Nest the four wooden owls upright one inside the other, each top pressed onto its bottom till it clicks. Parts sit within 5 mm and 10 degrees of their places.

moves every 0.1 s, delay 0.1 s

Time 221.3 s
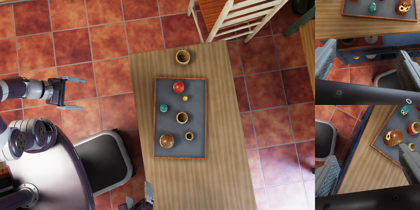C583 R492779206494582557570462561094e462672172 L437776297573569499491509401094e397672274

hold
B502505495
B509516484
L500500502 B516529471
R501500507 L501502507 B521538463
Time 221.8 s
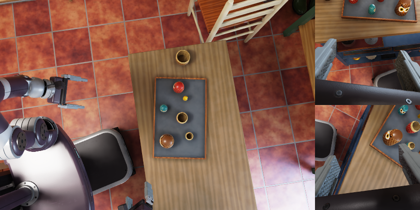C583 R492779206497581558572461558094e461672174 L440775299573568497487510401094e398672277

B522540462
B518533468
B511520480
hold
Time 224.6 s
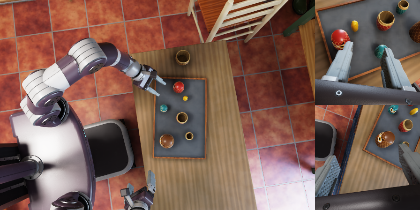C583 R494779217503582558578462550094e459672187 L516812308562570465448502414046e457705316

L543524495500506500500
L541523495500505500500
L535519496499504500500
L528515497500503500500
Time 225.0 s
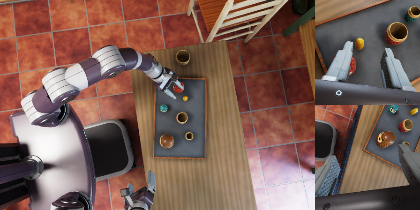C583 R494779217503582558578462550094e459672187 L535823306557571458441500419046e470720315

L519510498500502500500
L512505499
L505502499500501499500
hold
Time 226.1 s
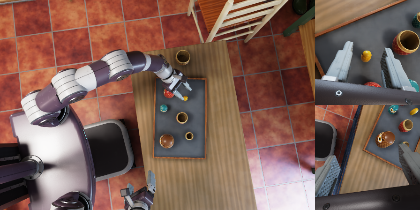C583 R494779217503582558578462550094e459672187 L543828305556570456438500422046e475729315

hold
hold
L501505496
L503513493
L506520491
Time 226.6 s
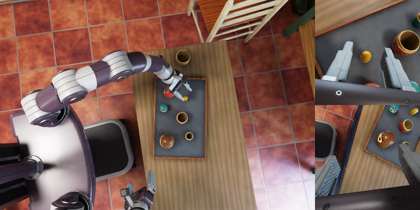C583 R494779217503582558578462550094e459672187 L544829304556570456438500422046e476730315

L506525490
L504521493
L501513497
L499506500
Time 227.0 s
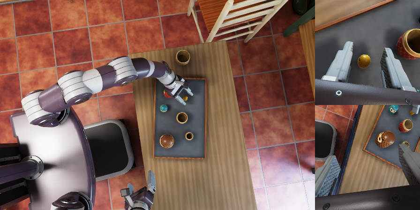C583 R494779217503582558578462550094e459672187 L546839300555571456438500422046e478739312

hold
L499499500
L499499500500500500460
L499499500500500500460
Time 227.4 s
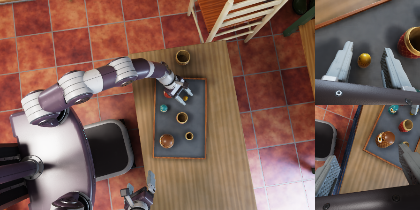C583 R494779217503582558578462550094e459672187 L546840300556570456438500422046e478741312

L499499500500500500466
hold
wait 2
L499493499
L499486498
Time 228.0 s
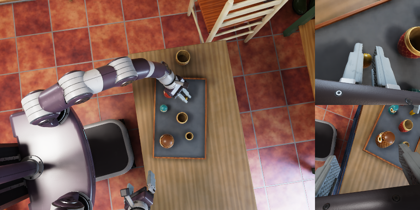C583 R494779217503582558578462550094e459672187 L546840301555571456438500422018e478741313

L500477494
L502471488500501500500
L505473476500502500500
L507479466500504500500
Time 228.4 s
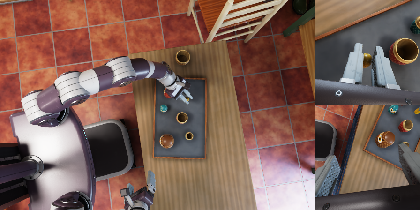C583 R494779217503582558578462550094e459672187 L547830297555571456437500422018e478732310

L508488462500504500500
L508495462500504500500
L506498466499503500500
L504499474499503500500
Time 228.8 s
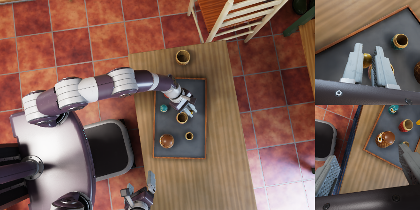C583 R494779217503582558578462550094e459672187 L551825280552571453433500426018e480728301

L503500482
L501500489
L500499495
hold
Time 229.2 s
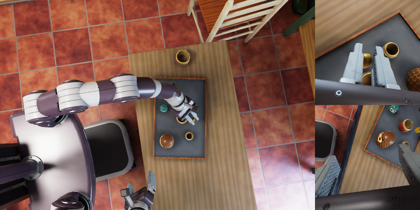C583 R494779217503582558578462550094e459672187 L552826273551571452431500427018e482729296

hold
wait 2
L498499492
L496499481
L494499469
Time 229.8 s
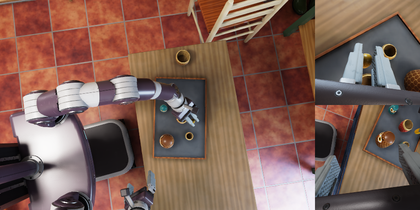C583 R494779217503582558578462550094e459672187 L552826271551571451432500427018e482729295

L493500462
L493508466500501500500
L495516477
L497521489
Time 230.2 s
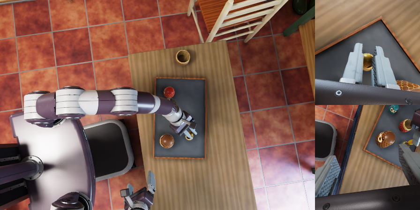C583 R494779216503582558578462550094e459672187 L549828256551571451431500428018e482729285

L498522498
L499517501
L499511501
L499505500
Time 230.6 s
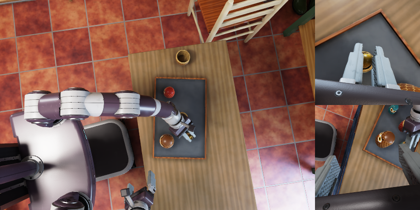C583 R494779217503582558578462550094e459672187 L549837255551571451431500428018e483737284

L499502500500500499520
hold
hold
hold
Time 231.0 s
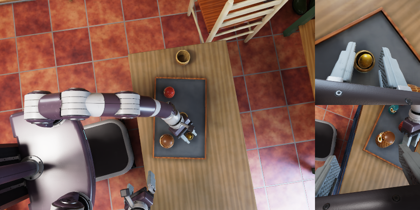C583 R494779217503582558578462550094e459672187 L549839254551570451431500428038e483739284

hold
hold
hold
L497493502500499500500
L495487504500498500516
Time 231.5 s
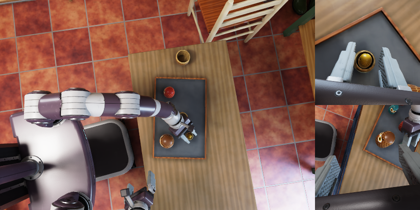C583 R494779217503582558578462550094e459672187 L549839254551570451431500428038e483739284

L488487511500496501500
L480490520500493501500
Re500500500 L473493529501490501500e490481512
L467496535501488501500
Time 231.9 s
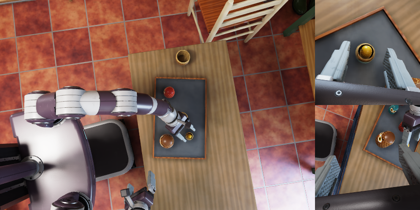C583 R494779217502582558578462550094e459672187 L545834259554571455436500423054e480732286

L464498537500487501500
L464499537500487501500
L466499536501487501500
L468499534501487501500
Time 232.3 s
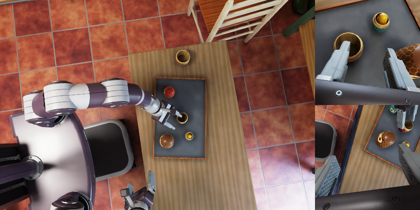C583 R494779217502582558578462550094e459672187 L530832275561572466451500413054e473725292

L472499529500489501500
L478499523500492501500
L484500516501494500500
L490500510501496500500
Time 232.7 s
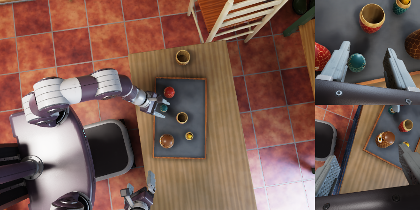C583 R494779217502582558578462550094e459672187 L518832288565573477466500406054e467722299

L495499505
hold
L499499500
hold
L500500500
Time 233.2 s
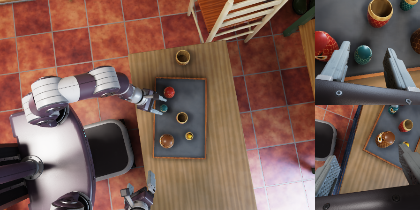C583 R494779217503582558578462550094e459672187 L516832291565573479469500405054e466722300

L504504499
L508509498
L509516498
L509520499
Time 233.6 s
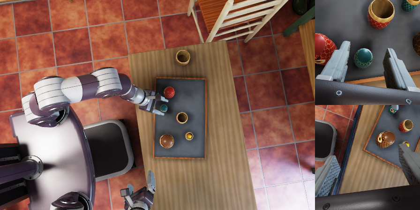C583 R494779217503582558578462550094e459672187 L518835290565573479469500405054e468724300

L505518499
L501512499
L499505500
hold
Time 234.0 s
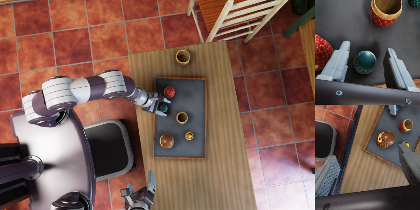C583 R494779217503582558578462550094e459672187 L521842290565573479469500405054e470732299

hold
L499499500500500500460
L499500500500500500460
L499500500500500500460
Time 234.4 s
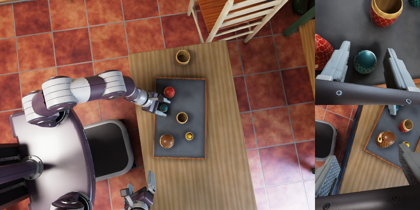C583 R494779217503582558578462550094e459672187 L521843290565573479469500405039e470732299

L499499500500500500468
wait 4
L499492499
L500483498500501500500
L505473493500503500500
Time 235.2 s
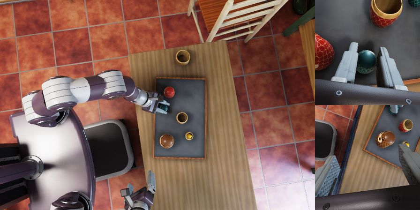C583 R494779217503582558578462550094e459672187 L521841290565573479470500405032e470731299

L511466485500506500500
L519470474500512500500
L527479465500516500500
L531488462499518500500
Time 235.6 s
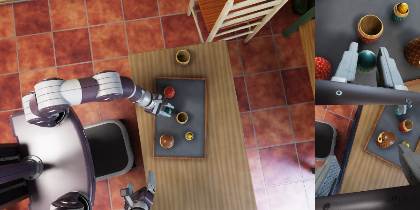C583 R494779217503582558578462550094e459672187 L526829283563573473460501408032e470720295

L530494463499518500500
L525497468500515500500
L519497474500512500500
L512497482499509499500
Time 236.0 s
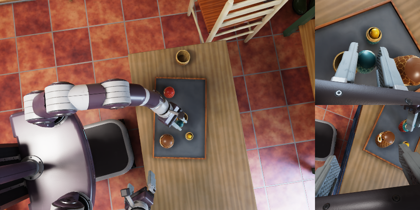C583 R494779217503582558578462550094e459672187 L539826267553574458438500421032e476721289

L507498489499505499500
L503499495500502500500
hold
L499499500
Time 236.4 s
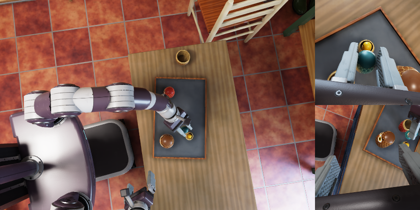C583 R494779217503582558578462550094e459672187 L543825262550573453431500427032e479723287

L499499500
L500499500
L502499497
L505499493
L510500488
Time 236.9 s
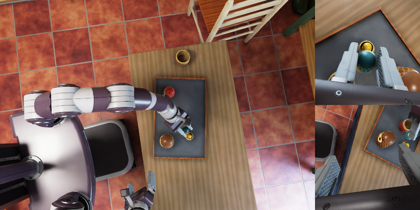C583 R494779217503582558578462550094e459672187 L544825261549573453431500427032e479723287

L514501485
L512507487500500499500
L507514492
L502516496
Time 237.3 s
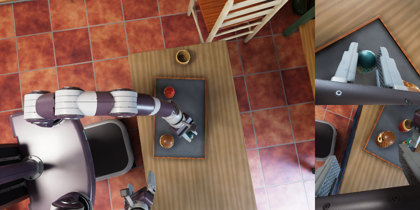C583 R494779217503582558578462550094e459672187 L549827255549573453431500427032e482727283

L500514499
L499511501
L498509501
L498508501
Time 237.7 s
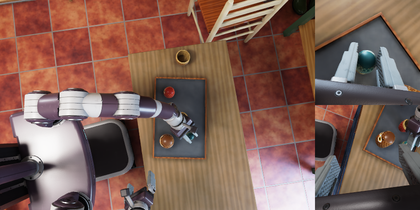C583 R494779217503582558578462550094e459672187 L550834254550573453431500427032e483734282

L499508500
L499511501
L498513501
L498513501
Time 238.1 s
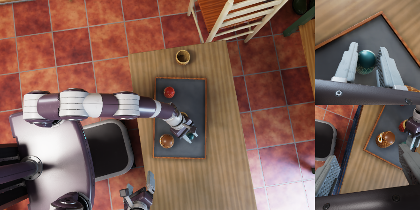C583 R493779217503582558578462550094e459672187 L550835254551572453431501427032e483736283

hold
hold
L498507501
L497500502
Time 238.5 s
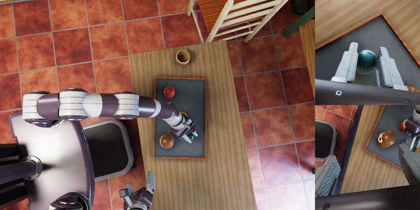C583 R493779217503582558578462550094e460672187 L550835254551572452431501427032e483736283

L498486504501498502500
L498472509501496501500
L496465518500492500500
L495469526500488500500
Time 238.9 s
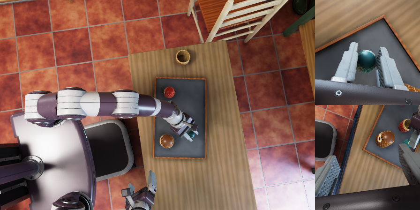C583 R494779217502582558578462550094e459672187 L550828257552573456435501424032e482730283

L496478530500486500500
L497486531500486500500
L498492527500488500500
L498494522500490500500
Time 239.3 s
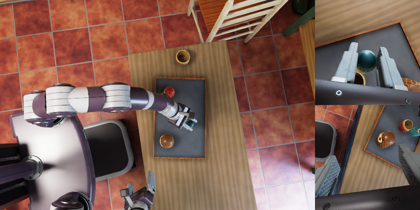C583 R494779217503582558578462550094e459672187 L549819270560573467452500413032e477720287

L498495515500493500500
L498496509500496500500
L498498505
hold
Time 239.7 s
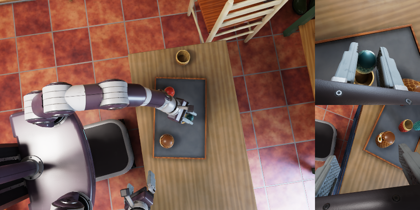C583 R494779217503582558578462550094e459672187 L549818276563573472460500409032e475717289

hold
hold
L493499500
L487500501
L484508501
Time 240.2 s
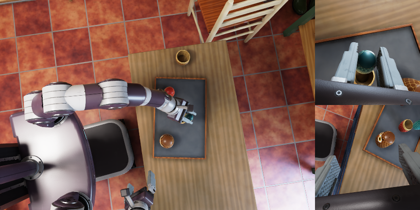C583 R494779217502582558578462550094e459672187 L548818276563573472459500409032e474717289

L486516501e501509501
L492519501e505514501
L497521501e507516501
L499520500e507517500
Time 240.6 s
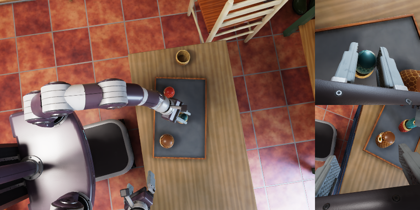C583 R494779217503582558578462550094e459672187 L542824277563573472459500409032e474720290

L498518500e504517500
Re502499500 L498513500
L499508500
L499505500
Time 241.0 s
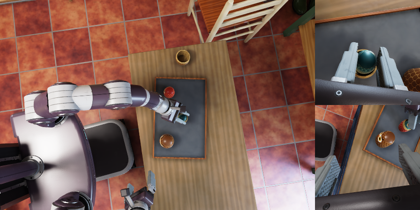C583 R494779217503582558578462550094e459672187 L542832277563573472460500409032e476727290

L499502501500500500522
hold
hold
L499499500
